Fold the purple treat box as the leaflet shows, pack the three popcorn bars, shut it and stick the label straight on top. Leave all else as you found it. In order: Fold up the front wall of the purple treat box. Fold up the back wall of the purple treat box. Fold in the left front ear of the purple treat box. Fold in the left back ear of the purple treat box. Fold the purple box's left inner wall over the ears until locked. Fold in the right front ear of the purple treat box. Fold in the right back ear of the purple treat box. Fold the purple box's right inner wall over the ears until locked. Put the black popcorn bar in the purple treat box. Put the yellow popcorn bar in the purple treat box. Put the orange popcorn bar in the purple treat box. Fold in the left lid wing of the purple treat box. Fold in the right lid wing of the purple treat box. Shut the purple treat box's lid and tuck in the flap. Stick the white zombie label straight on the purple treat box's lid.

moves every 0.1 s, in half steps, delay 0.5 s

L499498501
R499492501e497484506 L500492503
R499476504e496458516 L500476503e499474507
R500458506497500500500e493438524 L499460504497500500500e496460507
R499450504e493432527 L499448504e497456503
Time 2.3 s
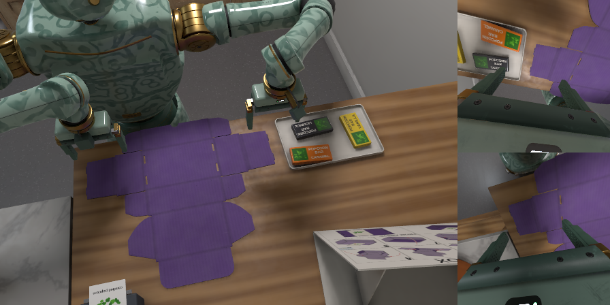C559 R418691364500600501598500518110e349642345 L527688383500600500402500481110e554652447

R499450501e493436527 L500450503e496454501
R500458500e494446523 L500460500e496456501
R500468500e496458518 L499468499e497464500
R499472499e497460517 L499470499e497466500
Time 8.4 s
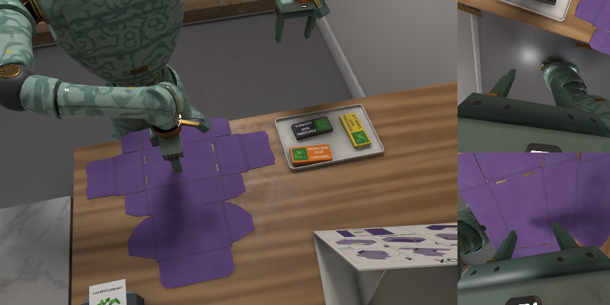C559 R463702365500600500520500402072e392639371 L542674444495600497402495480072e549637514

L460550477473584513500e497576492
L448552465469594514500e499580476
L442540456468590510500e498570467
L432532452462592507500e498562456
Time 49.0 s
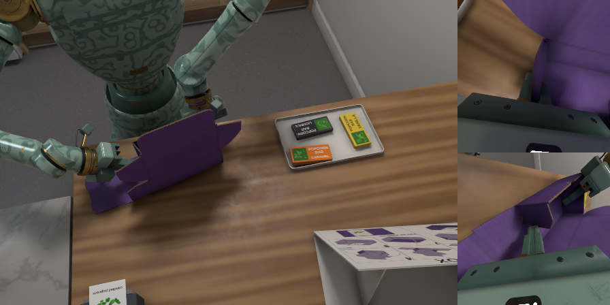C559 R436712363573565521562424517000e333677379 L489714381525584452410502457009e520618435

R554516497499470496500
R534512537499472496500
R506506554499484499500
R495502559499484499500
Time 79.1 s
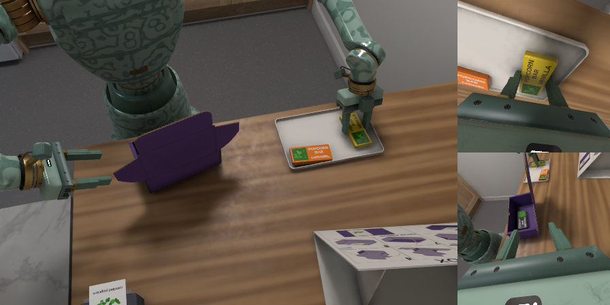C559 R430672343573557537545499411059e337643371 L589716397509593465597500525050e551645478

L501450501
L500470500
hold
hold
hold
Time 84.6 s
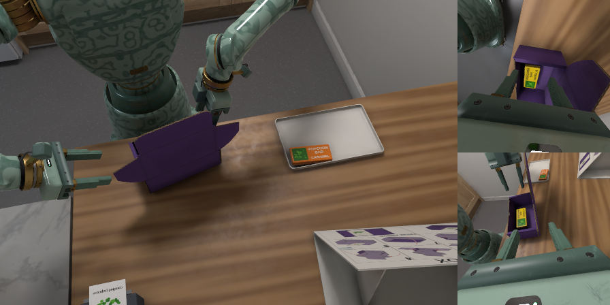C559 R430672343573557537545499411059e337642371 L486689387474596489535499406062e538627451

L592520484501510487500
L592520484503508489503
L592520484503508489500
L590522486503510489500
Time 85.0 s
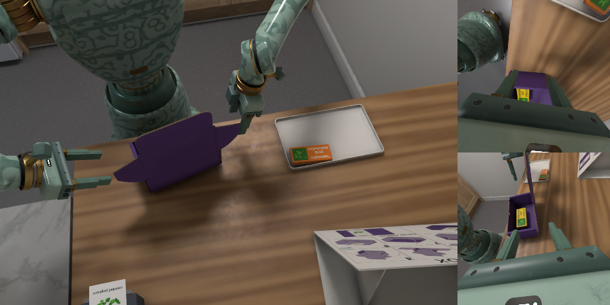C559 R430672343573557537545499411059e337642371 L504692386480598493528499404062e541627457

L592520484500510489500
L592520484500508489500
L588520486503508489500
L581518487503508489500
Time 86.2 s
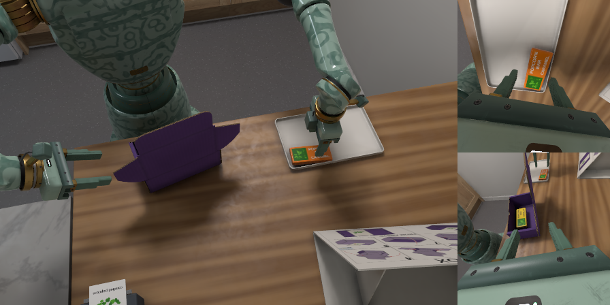C559 R430672343573557537545499411059e337643371 L557704378499600501510501401065e536635446

L494522497
L491542494
L494544497
L497538500
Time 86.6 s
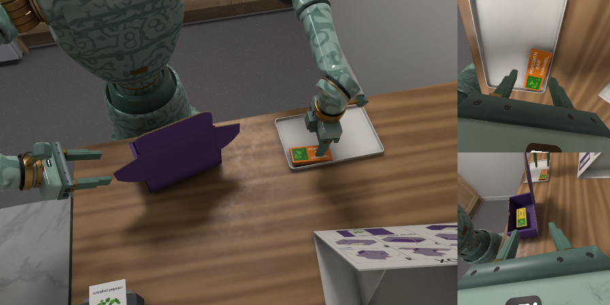C559 R430672343573557537545499411059e337643371 L557703378500600501510501401065e536635446

L500524500
L500516500
L499508504
L499504507
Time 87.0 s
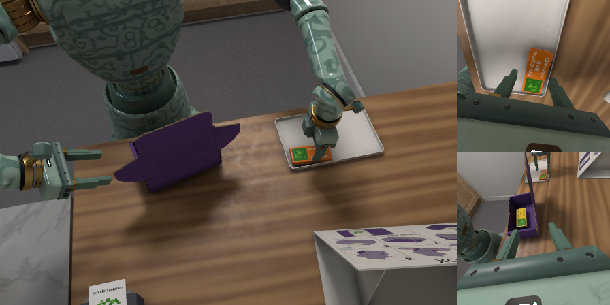C559 R430672343573557537545499411059e337643371 L556710378500600501510501401065e536638445

L499504513
L499502516
L499502518
L499502516
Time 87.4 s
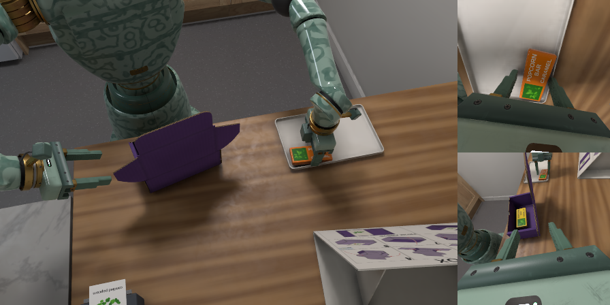C559 R430672343573557537545499411059e337643371 L556715377500600500510500401065e536642444

hold
hold
hold
L500500503
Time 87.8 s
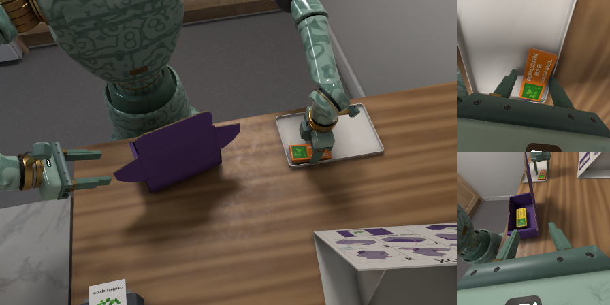C559 R430672343573557537545499411059e337643371 L555715379500600500510500400065e537641447

L500498503
L500496506
L500498508
L499498510
L499498513
L497498514
L499498513
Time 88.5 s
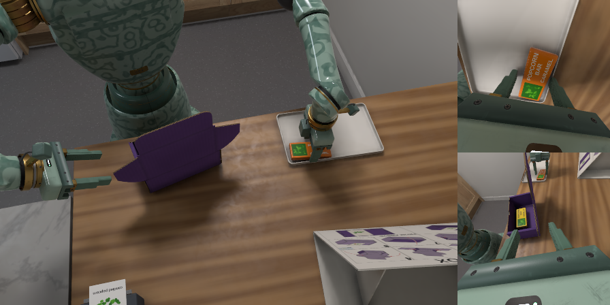C559 R430672343573557537545499411059e337643371 L555715380500600500510500400065e538640448

hold
hold
L499498501
hold
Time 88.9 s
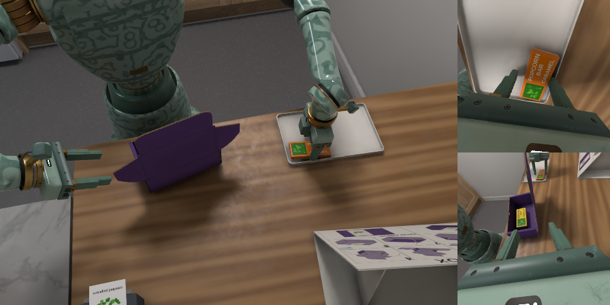C559 R430672343573557537545499411059e337643371 L555715382500600501510501401065e540639450

hold
L500506500
L500514500500500500497
L500512500
L500504500500500500497
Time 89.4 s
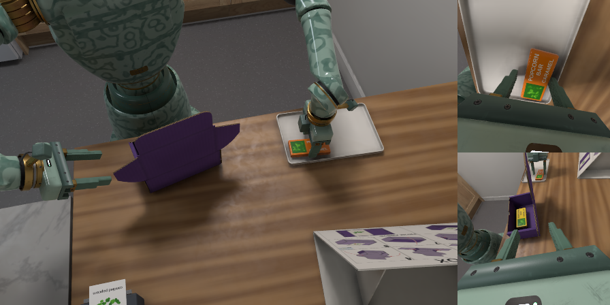C559 R430672343573557537545499411059e337643371 L555715384500600501510501401065e541639452

hold
L499498501500500500497
hold
L499498501500500500497
hold
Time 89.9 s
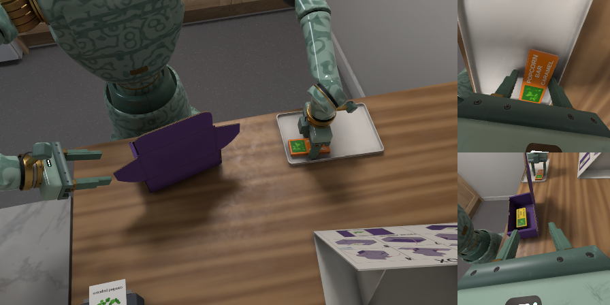C559 R430672343573557537545499411059e337643371 L555717384500600501510501401062e540640451

L501498501500500500497
hold
L499500501500500500497
hold
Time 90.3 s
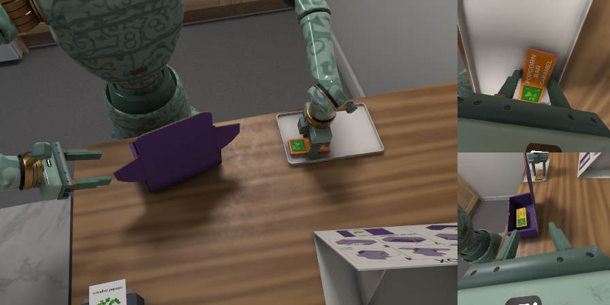C559 R430672343573557537545499411059e337643371 L555717384500600501510501400056e540640451

L500496500
L500478500500500500497
L500456500
L499446501
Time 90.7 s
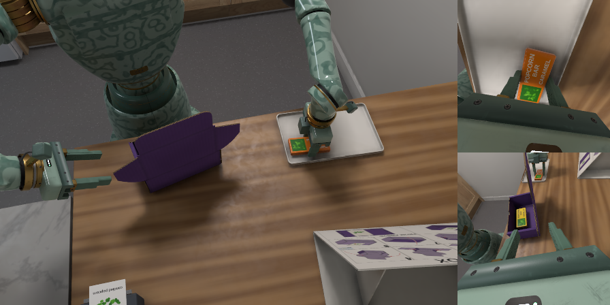C559 R430672343573557537545499411059e337643371 L555717384500600501510501400050e540640451

L499450501
L500468500
L501488501
hold
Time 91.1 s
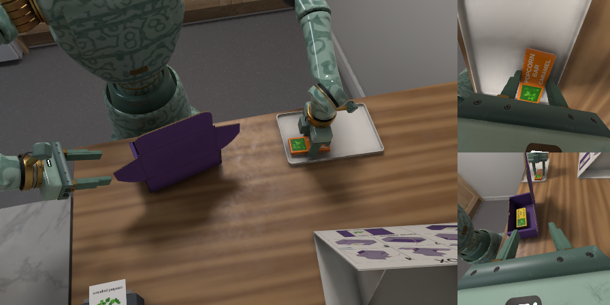C559 R430672343573557537545499411059e337643371 L555715384499600501510501400050e540639451

hold
L458484514500496500500
L418470529500492500500
L404464534499492499500e510458535
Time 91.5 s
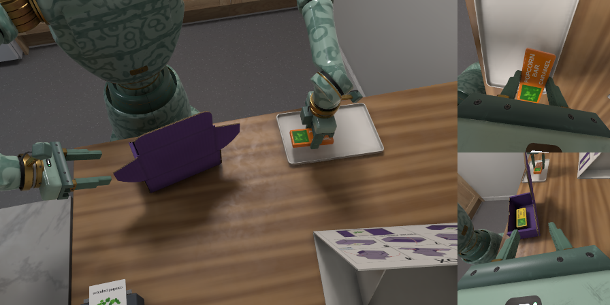C559 R430672343573557537545499411059e337643371 L555705384500600501510501400050e540634452

L403466533500490500500
L404466531503490500500
L405466533503490500500
L404466534500490500500
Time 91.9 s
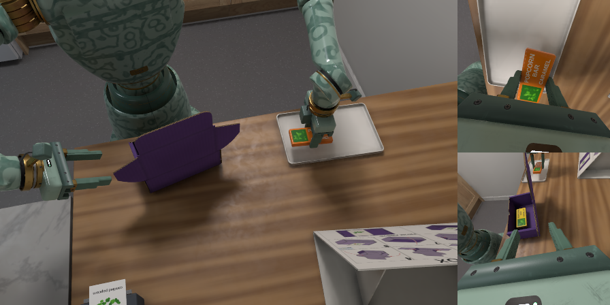C559 R430672343573557537545499411059e337643371 L552705384499600501511501401050e541633454

L403466533500490500500
L401472523501492501500
L402478510501492501500
L405490490501490501500
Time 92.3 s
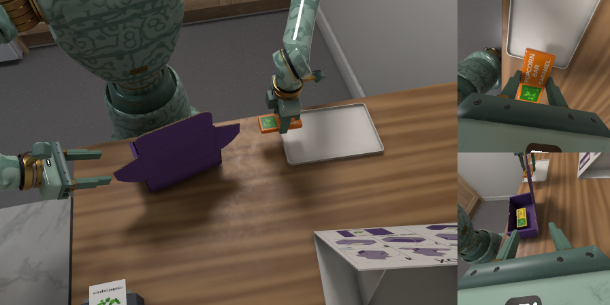C559 R430672343573557537545499411059e337642371 L531697391500600501518501402050e542625460

L408500473501488501500
L412506463500490500500
L415506458500490500500
L416508456499490501500
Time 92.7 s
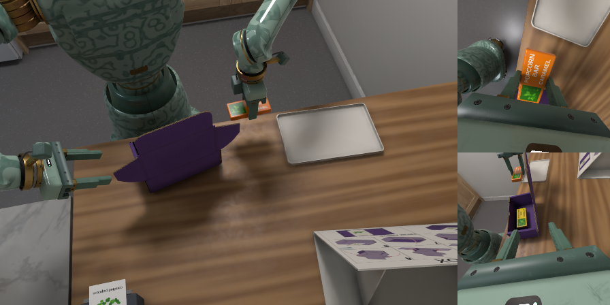C559 R430672343573557537545499411059e337642371 L510691397500600501525500403050e541620460

L415508455499490501500
L415510455499492501500
L419514456499492501500
L438528466500492500500
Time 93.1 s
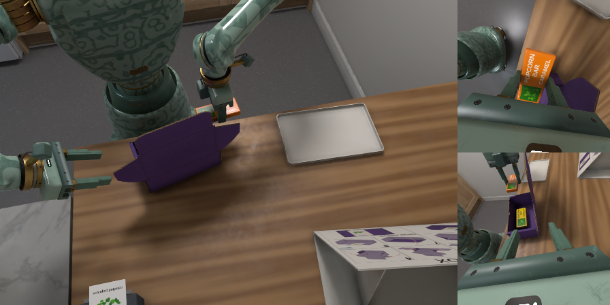C559 R430672343573557537545499411059e337642371 L492690393500600501532501405050e532619447

L459546479
L479562490499498501500
L494566497
L501550501
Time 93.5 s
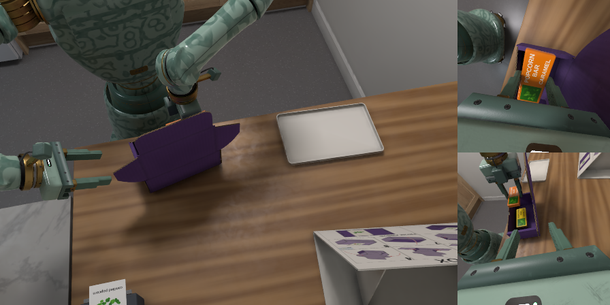C559 R430672343573558537545499411059e337642371 L471692381500600501540501408050e519621433

L501532501497500500509
L500516503
hold
hold
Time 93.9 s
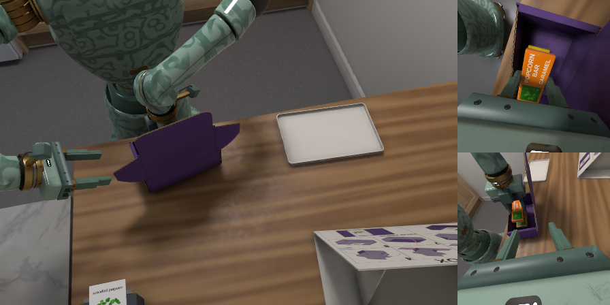C559 R430672343573557537545499411059e337642371 L461702376500600502543502410050e510628426

L500498500
hold
hold
L500460500
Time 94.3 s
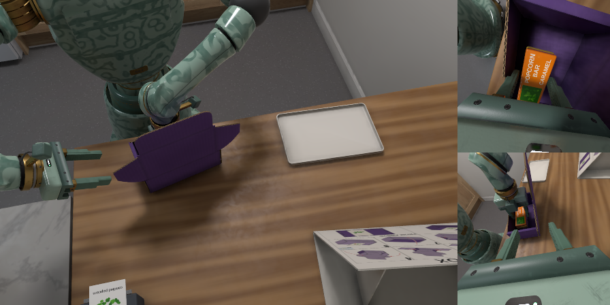C559 R430672343573557537545499411059e337642371 L461710376500600501543501410059e510633425

L503422503499500501496
L514414511496500510500
L530428521490500521487
R501500501 L552452535483500540500
L571470548476500552490
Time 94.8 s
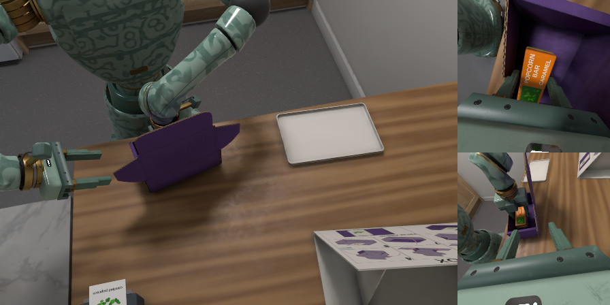C559 R430672343573557537545499411059e337642371 L461710376500600501543501410059e510633425

L581478555473500558500e635560651
L584476552473500558488e607570659
L589474535475500559500e574574650
L598472518476498558488
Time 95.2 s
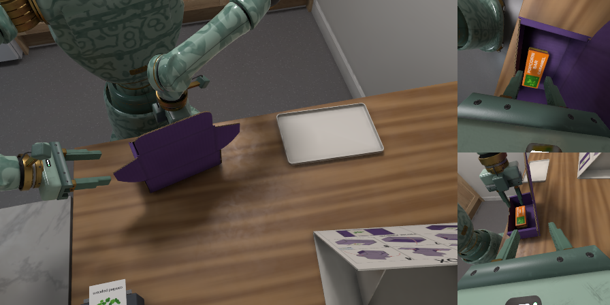C559 R430672343573557537545499411059e337642371 L465694378492600497543500410044e518625432

L603472498476498552500
L598472487478500548500
L565482488486500531500
L528492494494500514500
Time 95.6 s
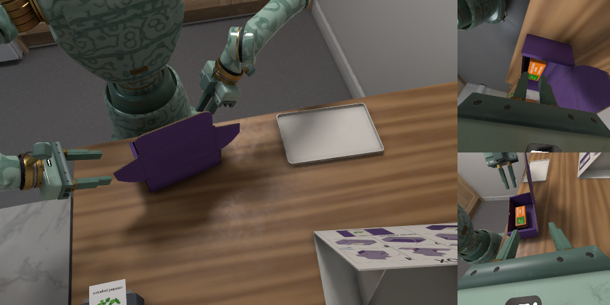C559 R430672343573557537545499411059e337643371 L481688389453586478543500410022e546637462

hold
L500500500499500501500
hold
hold
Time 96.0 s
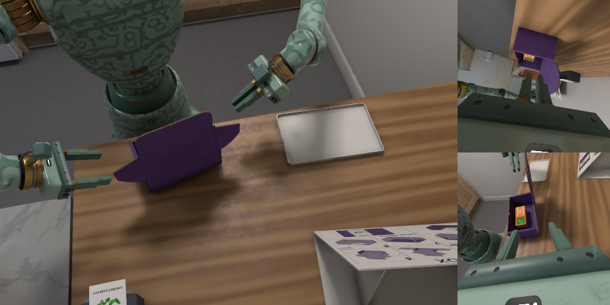C559 R430672343573557537545499411059e337643371 L505682390424553464543501410010e552649482

hold
hold
R533506513500500500495 L517504466
R565514522500502500489 L531510432
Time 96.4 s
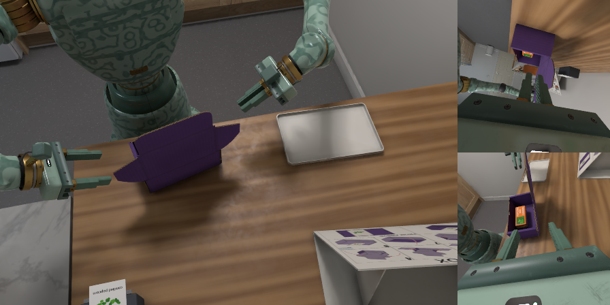C559 R430672343573557537545499411059e337643371 L506681390422550463543501410010e552651483

R576520525 L529514419
R569520524500502500491e540504489 L515510425
R555522524e534504491 L483504443
R541526521 L460500463
R523516514 L467498482
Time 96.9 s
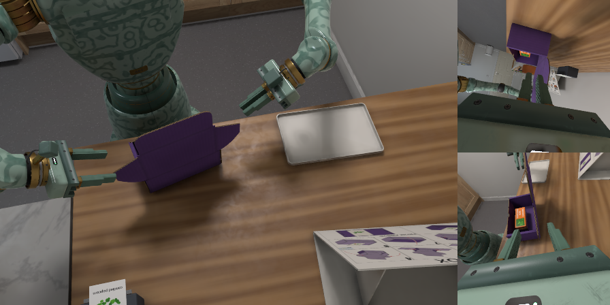C559 R435673345573557537545499411048e338643370 L509682385422550463543500410010e551651480

R509506506
hold
R497498500499500499468
R497498500
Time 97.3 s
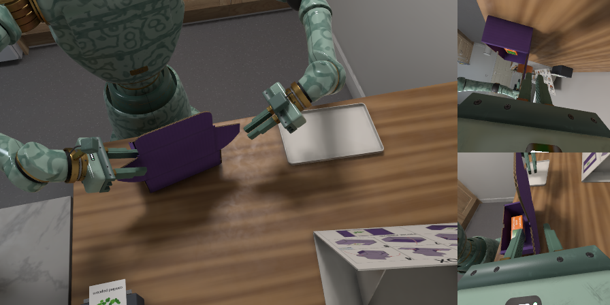C559 R449678349573558536544500410039e347644368 L509684371422550463543501410010e547653464

R499498501500500500500
hold
R500498500
R500498500500500500495
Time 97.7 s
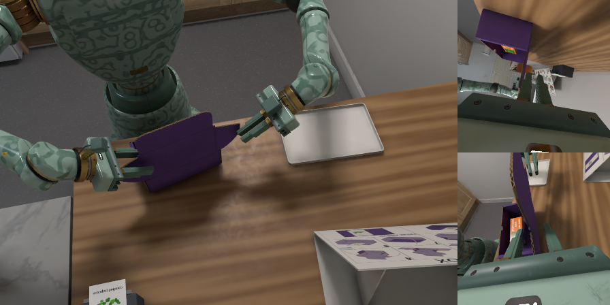C559 R451680350573558536544500410039e349646367 L506684369422550463543501410010e546653462

hold
hold
hold
L496500501500500500503
L482500507
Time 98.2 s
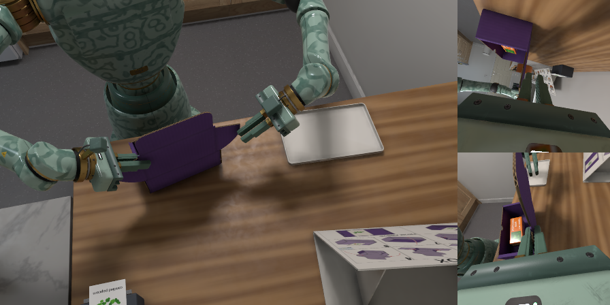C559 R451680350574557536544499410005e349646367 L506684369422550463543501410010e546653462

L465498513500500500516
L463498523e509494520
L463498528500500500517
L455498520
L445498504501500501504
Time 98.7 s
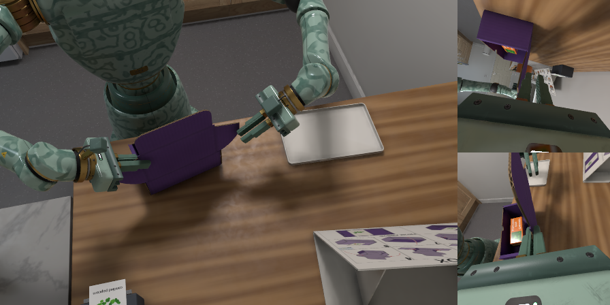C559 R451680350574557536544499410002e349646367 L506684369422550463543501410013e546653462

L442498490
L445498482500502500495
L457498472
L472498463
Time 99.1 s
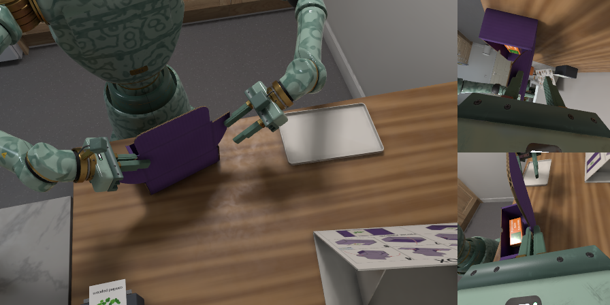C559 R451680350573557537545500411003e349646367 L500684372422550463544500410042e548652466

L486500475
L494500492
hold
L499498501500498500460
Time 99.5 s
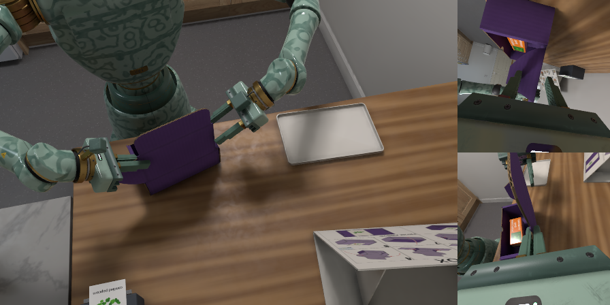C559 R451680350573558536544500410002e349646367 L487684371422550463543501410045e546653462

L500498500500498500460
L500498500500500500460
L500498500500500500486
hold
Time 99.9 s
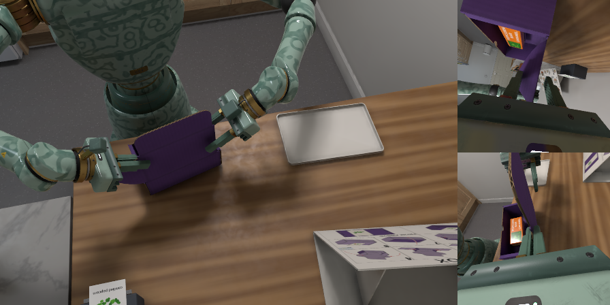C559 R451680350574558536544499410002e349646367 L483684366422550464543501410045e543653457

hold
L500498503
hold
hold
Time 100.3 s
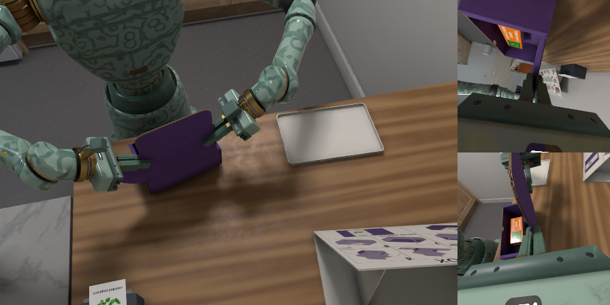C559 R451680350573557536544500410002e349646367 L483684366422550463543501410007e543653457

R497498500
hold
hold
R497498500499502499521
hold
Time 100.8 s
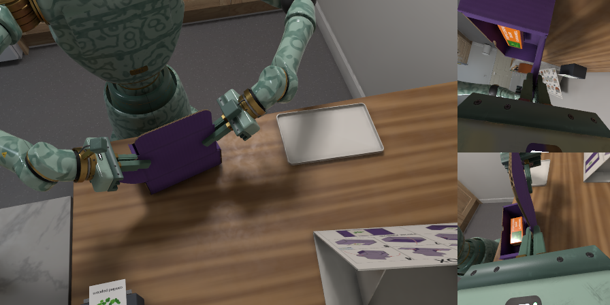C559 R451680350573557536544500410002e349646367 L483684366422550463543501410007e544653457

R499498501500500500500
hold
R496498499
R465498482500500497500
R435498463501498496497
R421496455501498496500
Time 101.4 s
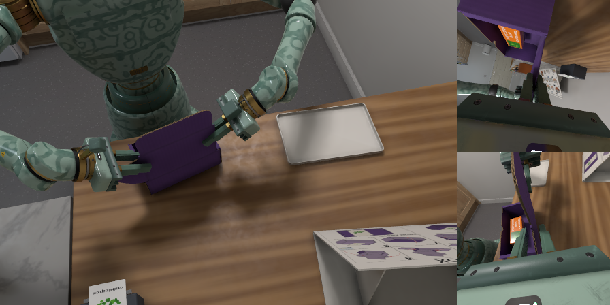C559 R451680350574557535544499410023e348646367 L483684366422551463543501410007e544653457

R424498455503498494493
R443506449503498494500
R472514446504498493497
R518520473503498494500
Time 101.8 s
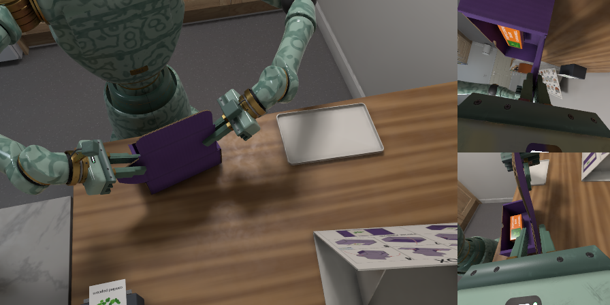C559 R448680349574557536544499410023e347646368 L484684366422550463543501410007e544653457

R552522504500498497503
R550514527500500500500
R527504538500502500516 L499498501
R506498545e472496506
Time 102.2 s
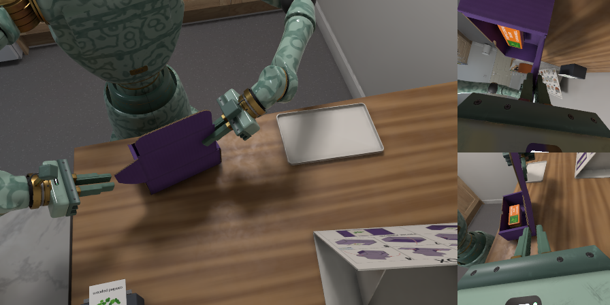C559 R431680336576552538545499411010e341648369 L483684366422551463543501410007e544653457

R499498547500500500517
R514500548
R531500545500498500504
R544500541
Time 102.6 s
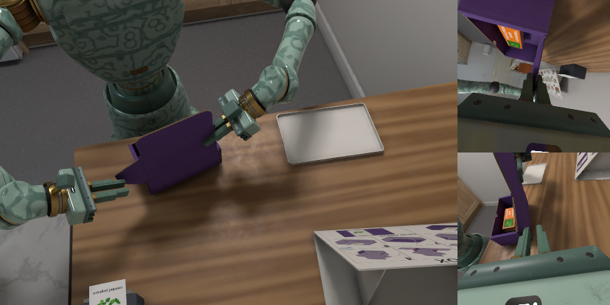C559 R439684336577550540546499411013e348651367 L484684366422550463543501410007e544653457

R548500534500500500494
R548498517
R547498501500500500460
R531498497500500500460
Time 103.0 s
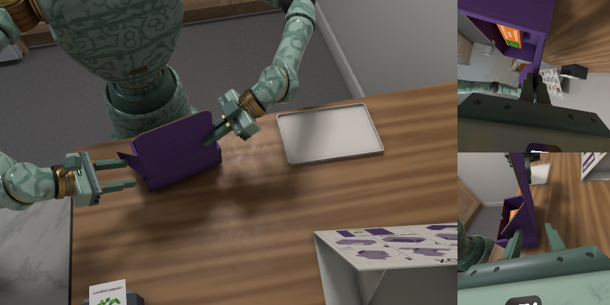C559 R442684347577551539546499411050e343651369 L483684366422551464542501409007e543653457

R511500500500502500492
R501498501499502499495
hold
hold
